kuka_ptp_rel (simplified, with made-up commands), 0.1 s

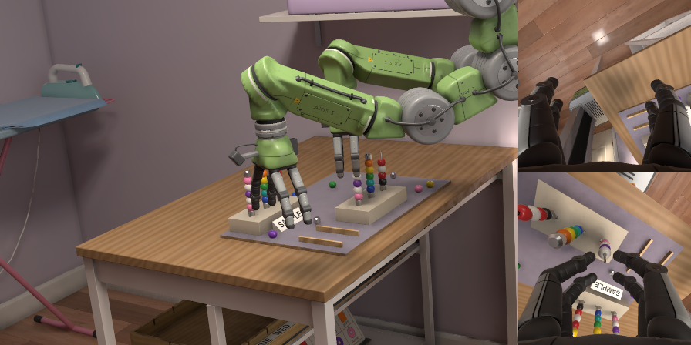R joints -35 -7 71 43 129 136 49, 447 63 130, 0 0 -100, -43 90 0, 24, tips 18 -20 146, 18 20 147, -18 20 147, -18 -20 146. L joints 36 -15 70 61 113 156 -136, 409 435 157, 0 -1 -100, 84 -54 0, 126, tips 18 74 147, 18 -74 147, -18 -74 147, -18 74 147. Torso joints 693. Base. Camera -432 1773 676, 53 -80 -27, -85 -52 -11

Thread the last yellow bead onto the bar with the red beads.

R: PTP_REL {A1 1.02, A2 -2.90, A3 4.53, A4 0.34, A5 -2.89, A6 3.83, A7 -1.13}
L: PTP_REL {A1 -0.02, A2 -0.06, A3 0.07, A4 0.02, A5 -0.03, A6 0.03, A7 -0.01}
